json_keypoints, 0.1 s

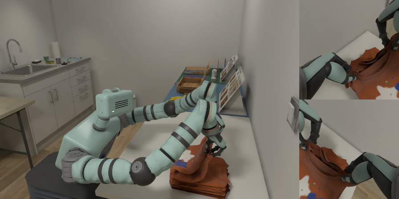R 672 -81 184, -36 22 -91, 93 0 -37, 1, tips 12 26 106, 18 39 104, 4 41 105. L 672 47 184, -36 -22 -91, -93 1 37, 0, tips 12 -28 105, 18 -42 105, 3 -40 106. Base. Camera 662 -855 690, -26 90 -35, 96 27 -3
{"right": {"points": [714.7, -107.7, 292.6, 661.8, -80.9, 187.8, 681.3, -81.0, 180.0], "thumb": [11.6, 26.2, 105.5], "index": [18.1, 39.1, 104.5], "middle": [4.3, 40.6, 105.4]}, "left": {"points": [714.6, 74.0, 292.4, 662.2, 47.6, 187.2, 680.9, 47.4, 179.8], "thumb": [12.4, -28.4, 105.4], "index": [17.6, -42.0, 105.3], "middle": [3.4, -40.3, 106.3]}, "base": [0.0, 0.0, 0.000]}

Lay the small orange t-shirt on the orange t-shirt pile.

{"right": {"points": [721.7, -107.3, 283.4, 667.8, -80.4, 179.1, 686.3, -80.4, 171.4], "thumb": [16.7, 61.2, 88.6], "index": [14.4, 20.0, 93.8], "middle": [4.4, 29.3, 99.2]}, "left": {"points": [721.0, 74.6, 283.3, 667.2, 48.4, 178.8, 685.7, 48.3, 171.2], "thumb": [16.7, -62.2, 88.7], "index": [15.5, -22.1, 94.5], "middle": [4.5, -28.4, 99.4]}, "base": [0.1, -0.1, 0.000]}
